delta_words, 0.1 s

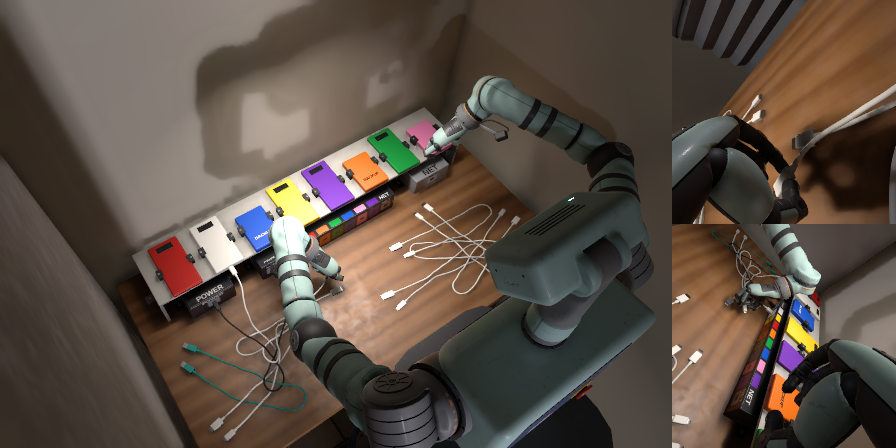R 275 1031 864, -3 100 8, -94 -1 -33, 11, tips 14 22 90, 14 56 91, 5 37 63. L 13 1251 651, 10 97 21, -91 0 41, 3, tips 15 -29 90, 15 -50 91, 5 -38 53. Base. Camera 2074, 2 84 54, 100 -2 0

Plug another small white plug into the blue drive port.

R right 0 open 1t500500500i500500500m500500500 L left 9 up 25 near 1 tipaway 1 ccw 9 close 2t501495498i501505498m500500500 B500500500
